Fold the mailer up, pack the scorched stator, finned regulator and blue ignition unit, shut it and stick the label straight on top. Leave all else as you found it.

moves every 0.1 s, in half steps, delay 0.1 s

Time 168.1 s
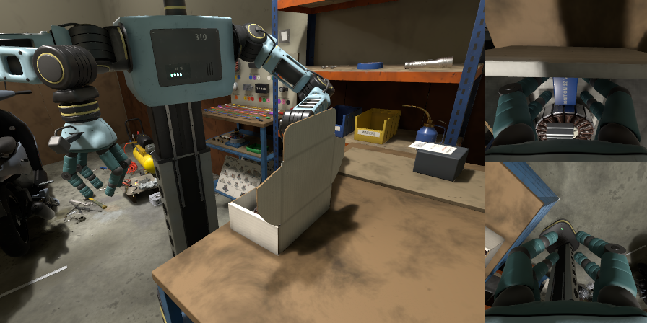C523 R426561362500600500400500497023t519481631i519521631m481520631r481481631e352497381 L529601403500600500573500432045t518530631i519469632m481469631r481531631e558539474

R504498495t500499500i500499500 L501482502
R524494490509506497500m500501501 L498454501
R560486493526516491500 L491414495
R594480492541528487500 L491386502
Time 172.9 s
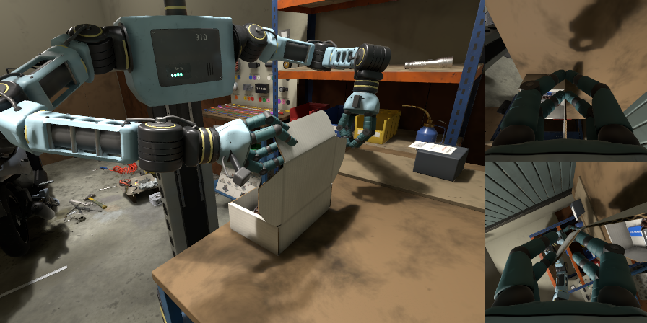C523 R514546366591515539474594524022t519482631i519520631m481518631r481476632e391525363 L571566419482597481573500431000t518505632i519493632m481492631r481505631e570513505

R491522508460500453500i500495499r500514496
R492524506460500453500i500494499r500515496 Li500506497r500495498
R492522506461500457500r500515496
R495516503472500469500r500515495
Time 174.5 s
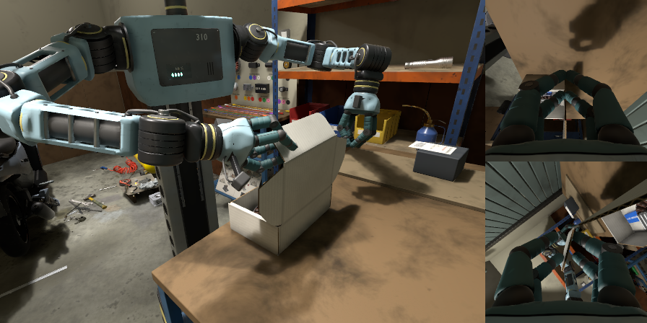C523 R514546365586526544455579542019t519482631i519516631m481518631r481489629e393517360 L572566419482597481573500431000t518506631i519494631m481492631r481505631e570512505

R443492433527502535500i500501500r500495502
R439496432512506539500i500502501r500494502 Li500504498
R441502439497512551500e492430491 Lm500504498
R447508445488516561500i500502501
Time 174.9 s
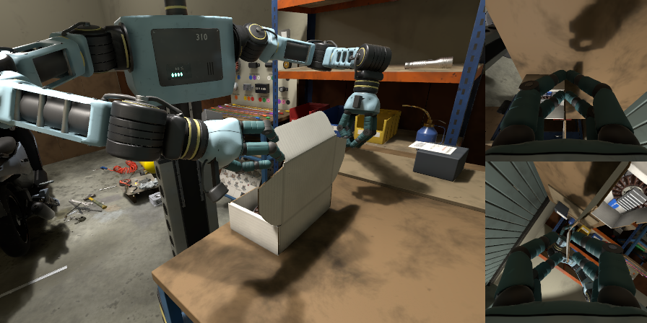C523 R506545354579537548439557555019t519482631i519516630m481518631r481485630e393510358 L572566419482597481573500431000t518506631i519494631m481492631r481505631e570512505

R451514448483518566500
R460528451482518568500 Lt500498498
R471544456482518568500r500499500
R485558466482518570500 Li500504498r500496498
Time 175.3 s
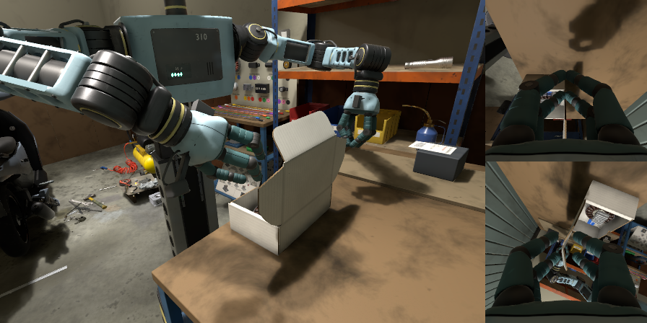C523 R498547346567563539429539558020t519482631i519518631m481518631r481483631e394497357 L571566419482597481573500431000t518506631i519493631m481492631r481505631e570512505

R493566473482518570500 Lt500498499
R502570480482516570500
R505568483483516564500 Lm500503498
R505548491486510546500
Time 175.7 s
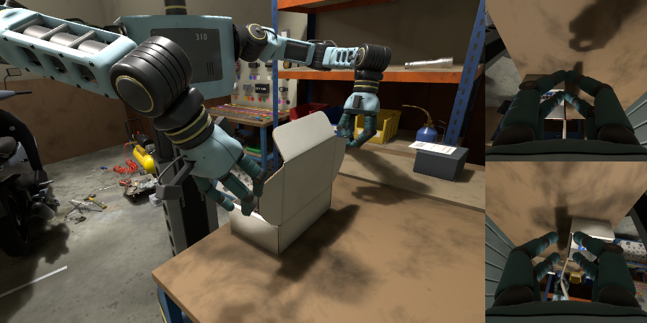C523 R495559339535590525424512564020t519482631i519518631m481518631r481482631e408490357 L571566419482597481573500431000t518507630i519494631m481492631r481505631e570512505

Lr500497498
hold
R497502503 Lr500497498
R497502503500500500500
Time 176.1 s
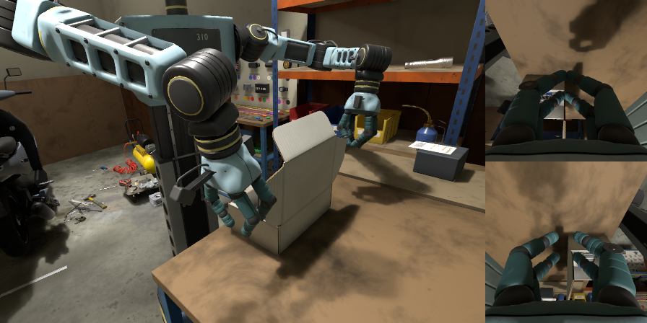C523 R495565337517597519426500568020t519482631i519518631m481518631r481482631e418489358 L572566419482597481573500431000t518507630i519494631m481491630r481505631e570512505

Li500503498
R499500502
hold
R497498510t500504500i500495500m500494500r500505500 L488498497
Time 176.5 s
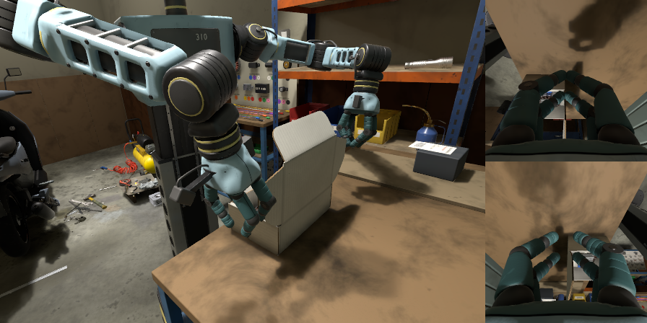C523 R495566337517597519426500568020t519482631i519518631m481518631r481482631e419490358 L572566419482597481573500431000t518507630i519494631m481492630r481505630e570512505

R498498522500502500500 L472498488
R498500527500504500500t500504500i500495500m500494500e498490501 L467498484
R498500520t500504500i500495500m500494500r500505500e499490502
Rt500504500i500495500m500494500r500505500 L489498495
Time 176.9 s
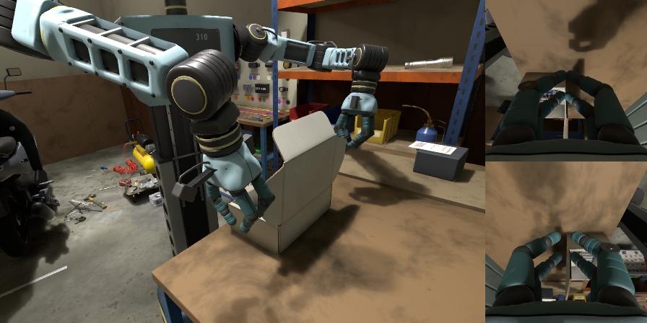C523 R495566340517597518427500568012t519485631i519514631m481513631r481486631e418489358 L569566417482597481573500431000t518507630i519494630m481492630r481505630e570513504

Rt500504500i500495500m500494500r500505500
Rt500504500i500495500m500494500r500505500
R498498501t500504500i500495500r500505500
R500498506t500504500i500496500r500505500 L493498496
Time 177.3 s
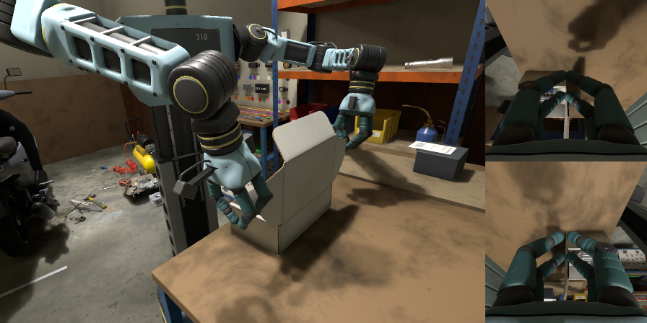C523 R495566341517597518428500569002t519490631i519508631m481506632r481491631e418488358 L568566417482597481573500431000t518507630i519494630m481492630r481505630e570514503

R509498513t500504500m500498499 L484498489
R510498524t500504498i500492496m500491495r500508496 L477498487
R504498530t500508496i500486493m500486493r500514493 L468498495
R492498535t500503499i500493497m500493497r500507497 L463498506
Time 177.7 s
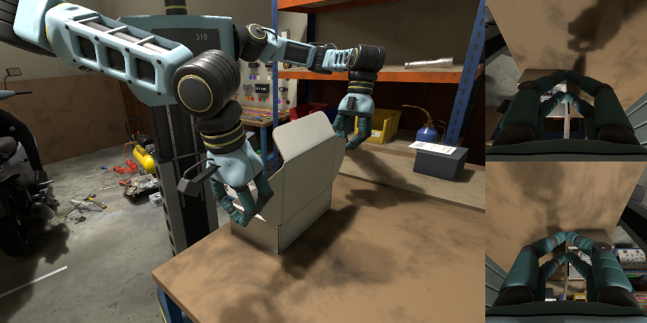C523 R496566342517597518428500569000t519493631i519506632m481506632r481493632e419487359 L566566415482597481573500431000t518507630i519494630m481492630r481505630e570515502

R483498537t500503499 L459498513
R482498541t500502499m500494498r500506498 L453498511
R484500541m500494497r500506497 L454498507500502500500
R490500541r500506497 L455498503r500498499
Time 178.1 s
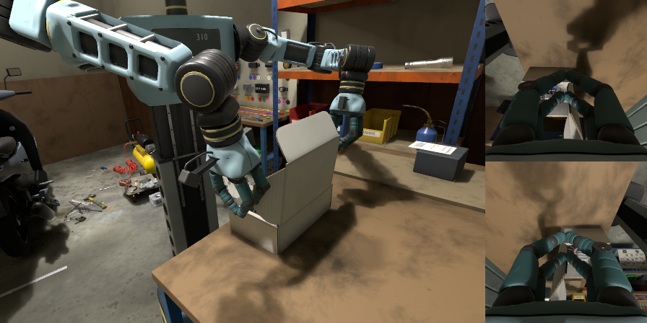C523 R495565348517597518428500569000t519493631i519505631m481505632r481493632e416485358 L560566417483597481573500432000t518507630i519494630m481491630r481504630e570514504

R494500542i500495498m500495498r500503498 L456500502
R500500542m500496498 L457500498
R505500541r500502499 L457500491
R512500539m500498499r500501499 L459500484m500504499r500499500
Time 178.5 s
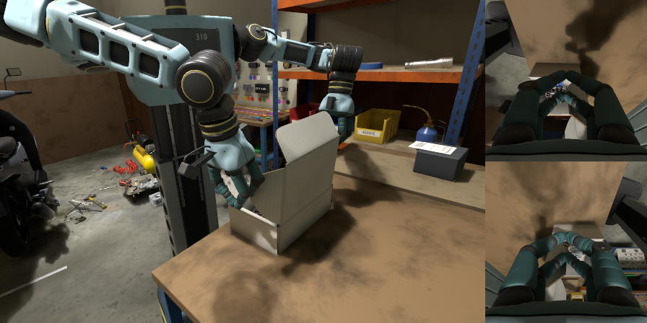C523 R494565355517597518428500569000t519493631i519505631m481503630r481495631e414483358 L553565417483597481572500431000t518507630i519494630m481491630r481503629e569514504

R516500536t500502499 L463500479
R523500534m500498498r500501498 L468500474m500503499
R528500531m500498498 L471500471
R524500524 L476500474
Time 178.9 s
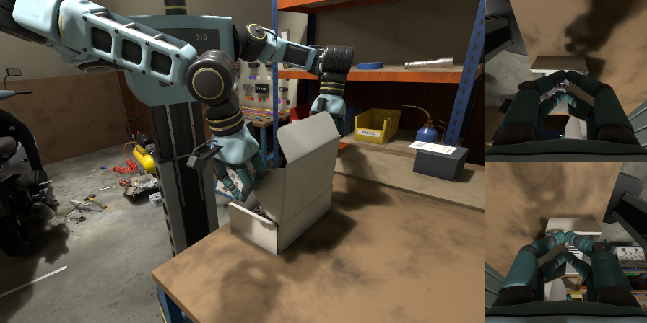C523 R496565361517597518428500569000t519492631i519505631m481505631r481493631e417482359 L547565414482597481572500431000t518507630i519494630m481491631r481504630e569518500

R514500515
Ri500496498m500499499r500501499
hold
Rm500499499
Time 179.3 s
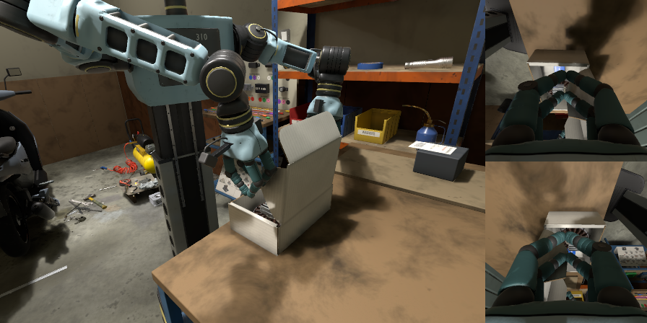C523 R500566364517597518427500569000t519492631i519505631m481506630r481493630e420483360 L545566411482597481572500431000t518507630i519494630m481491631r481504630e569521496

hold
R496500499t500501499m500499499 L501498502
R484498485t500492501i500507501m500510502r500491502 L512498516
R468498468501498496500t500474502i500527502m500529503r500472503 L526498531
R460496453501484482500t500464500i500540500m500540501r500460502 L538500540m500504498
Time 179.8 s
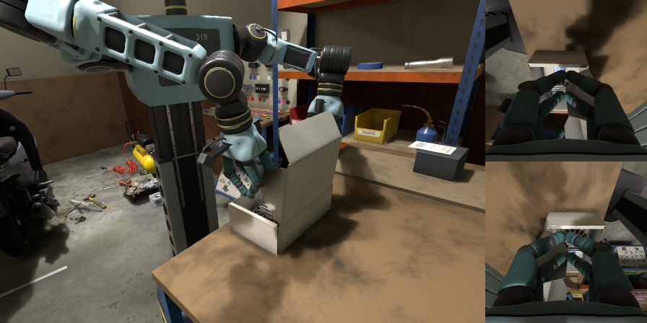C523 R499566363517597519427500569004t519488631i519508631m481510631r481490630e419483359 L546565412482597481572500431000t518507630i519494630m481491631r481504630e569520497

R461492447502468463500t500470499i500535499m500534500r500464500 L544500540
R477486443505454449500t500484498i500521498m500520498r500476498 L551500534
R494478442504450443500m500508498r500492498 L551498523
R513474441505448441500t500499500m500502499r500499499 L537500515
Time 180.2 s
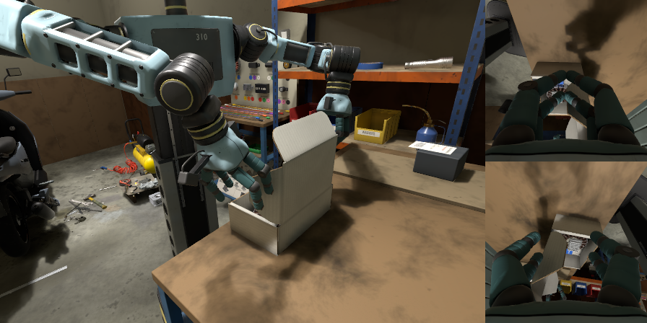C523 R494564354533591526417515554074t519455631i519544632m481546632r481452631e407487357 L554566418482597481572500431000t518507630i519494630m481491630r481504630e569514504

R527472445505448441500r500502500
R534472454505448439500m500499500r500502500 L507500504
R542476464505448439500r500502500
R546490486505448439500i500499500
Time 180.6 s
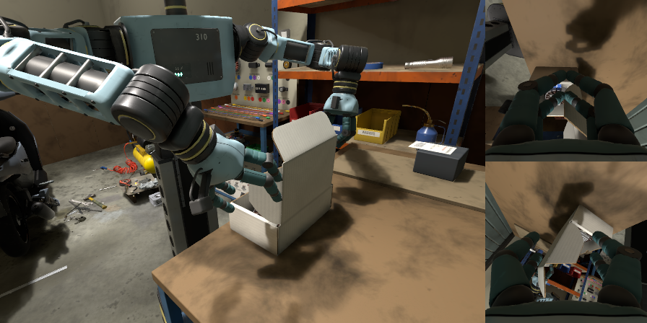C523 R499559345551575542414543529076t519454631i519546631m481547631r481453631e403499356 L558566419482597481572500431000t518507630i519494630m481491630r481504630e569512507

R550504508505450441500m500499500
R550516529503460453500t500501500m500498500r500502500
R544520540501472467500
R528516533499486481500
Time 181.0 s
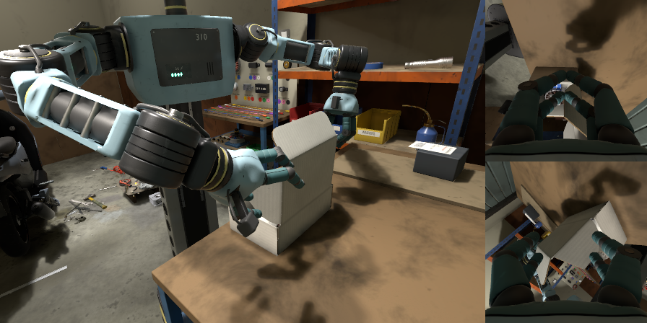C523 R508559346558556559426567508075t519455631i519545631m481546631r481454631e414510358 L558566419482597481572500431000t518507630i519494630m481491630r481504630e569512507

hold
R500502506
hold
hold
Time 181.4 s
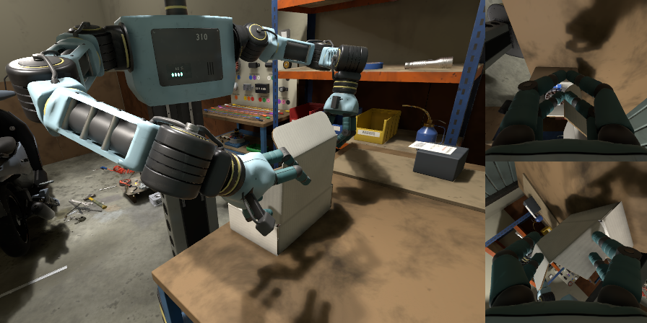C523 R511561350559553561430571505074t519455631i519545631m481545631r481455631e418513360 L558566420482597481572500431000t518507630i519494630m481491630r481504630e569512507

hold
hold
L498498501
hold
L494498500
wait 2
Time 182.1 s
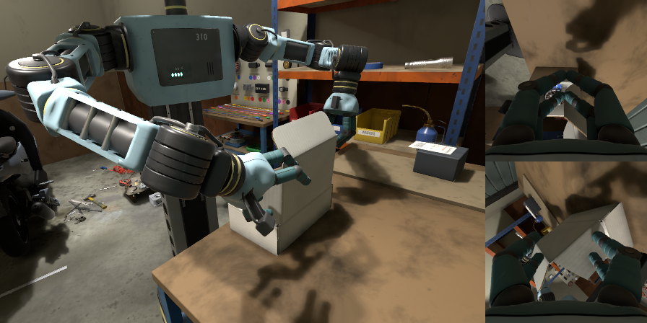C523 R511561350559553561430571505074t519455631i519545631m481545631r481455631e418513360 L558566419482597481572500431000t518507630i519494630m481491630r481504630e569512507

hold
hold
R496500513507506504500 L483498489
R495502524513512506500 L466498475500502500500
R498500535513514504500 L451498467
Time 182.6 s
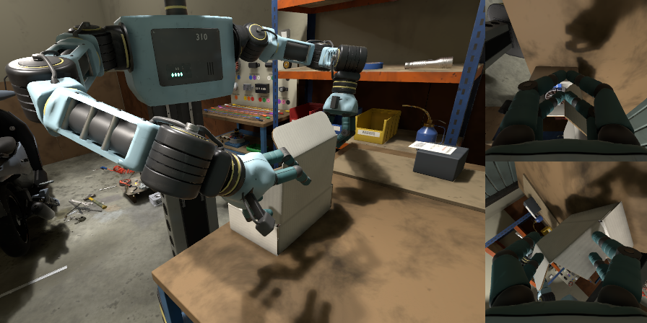C523 R511561350559553561430571506074t519455631i519545631m481545631r481455631e417514359 L557566419482597481572500431000t518507630i519494630m481491630r481504630e569513506

R501496538511512497500e470500495 L447498468
R507490542507508490500e474504496 L450498464i500505498m500503499
R507488540501504484500 L455500462
R499490537490500476500 L464506475m500503499
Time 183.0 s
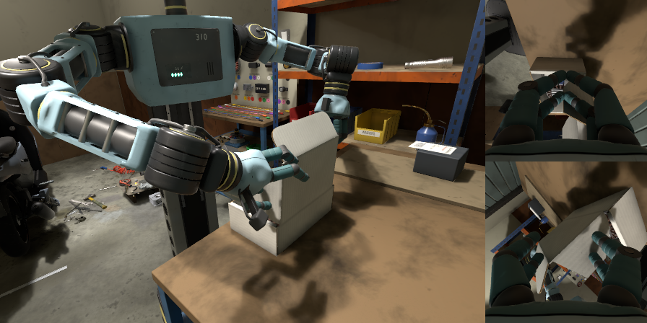C523 R511560356563549560431570516074t519455631i519545631m481545631r481455631e412514359 L549565414482597482572500430000t518507630i519494630m481491630r481503629e569518499

R487496531480498469500 L473514494m500503499
R477498529475496465500 L476518512i500503499r500500499
R473498529471496464500 L477520520
R471502529470496466500 L477522522
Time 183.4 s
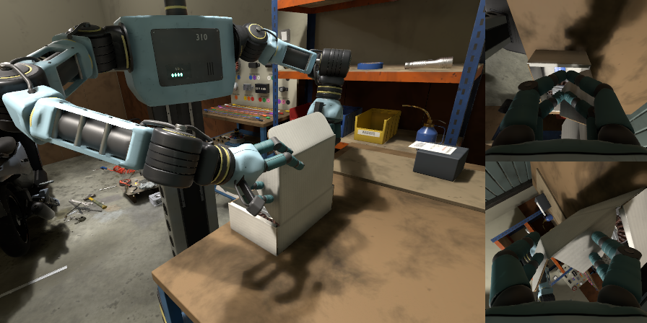C523 R511559361570543557443581509074t519455631i519545631m481546631r481455631e403516359 L544567411482597482572500430000t518507630i519494630m481491630r481504630e569521496

R470506531468496466500 L480524519
R470512531468498466500m500498501 L482526518
R468516532468498466500r500501501 L483526516
R468520532468500466500 L483528516r500498500
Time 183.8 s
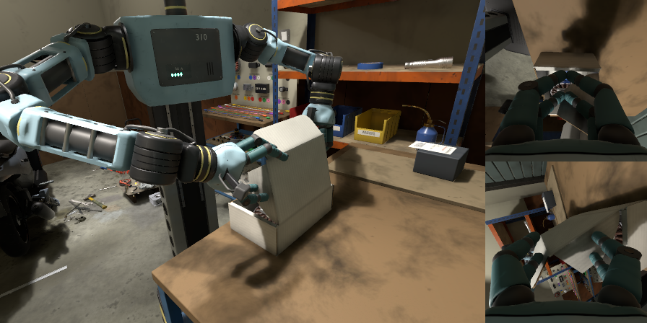C523 R506560366577539550460591492074t519455631i519545631m481546631r481454631e393519361 L541571414482597481572500430000t518507630i519494631m481491630r481505629e568521499

R468524532468500466500 L485528514
R470528531468500466500 L485530514
R471530529468498466500r500503500 L488530513
R473532528468498466500 L488532511
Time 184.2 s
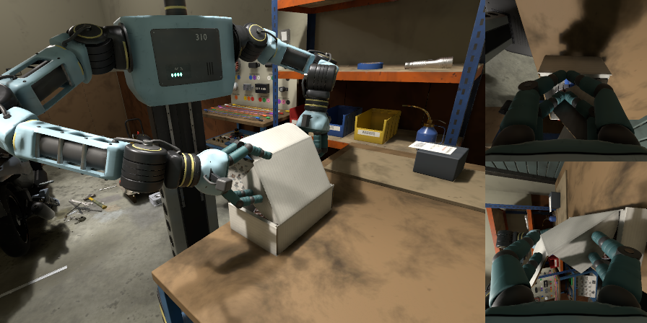C523 R501564370584532544478594474074t519455631i519545631m481545631r481453631e383525366 L538576416482597482572500430000t518507630i519494631m481491630r481505630e568522501

R476532526470500468500m500499500r500504500 L489530509
R482524518478500477500r500505500 L492520506
R489514509
R494506505r500505500 L498502501
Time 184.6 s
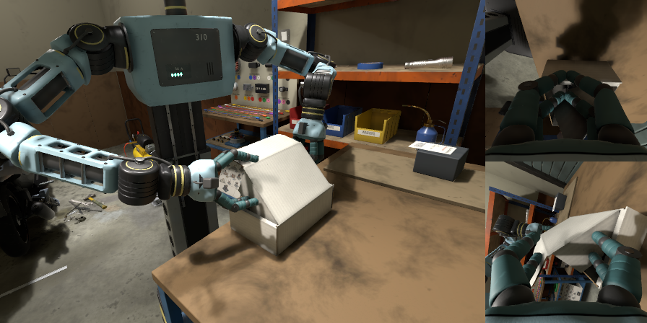C523 R497568374589524540494591459074t519455631i519545631m481545631r481453631e378532372 L537581418482597482572500430000t518507630i519494631m481491630r481505630e567523502

hold
Rr500506500
Li500504498
R503500497499494504500t500487500i500512500m500513500r500492501 L505494506r500497499
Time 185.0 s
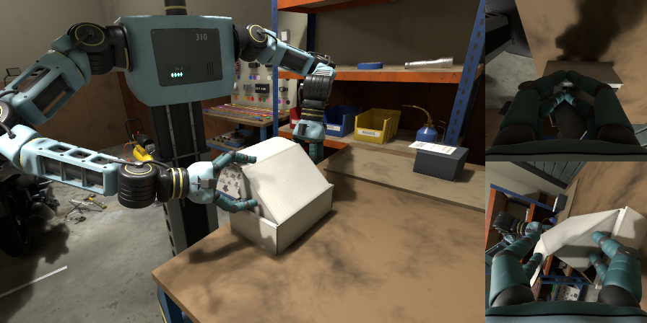C523 R497569375589522539497590456074t519455631i519545631m481545631r481454631e377532373 L537582418482597482572500430000t518507630i519494631m481491630r481505630e567523502

R508498488497484512500m500515499r500490500 L514486515m500503499
R513496479492476519500m500516499r500489500e547468460 L511468534
R516492473491470522500m500511498r500492499 L495444561
R517496472484472520500m500502500 L468426574508504507500
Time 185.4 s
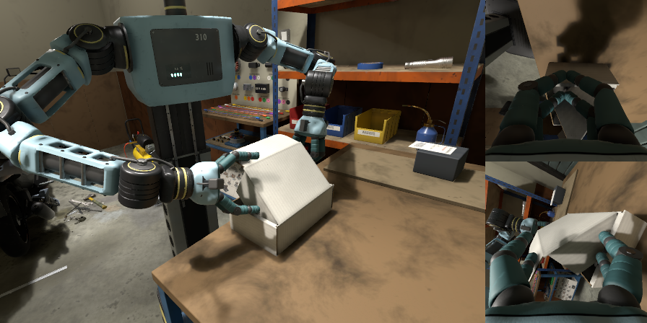C523 R498569373584529546495588454097t519443631i519556632m481559631r481443631e381530370 L538579421482597481572500430000t518507630i519494630m481491630r481505630e568520504

R517504470474478509500m500497500r500498500 L440420570522508519500
R520512466465482498500 L413426549537512523500e507516460
R525518464464484489500r500503501 L392436527547512516500
R532524463464484487500r500508502 L379448500547510497500m500504499
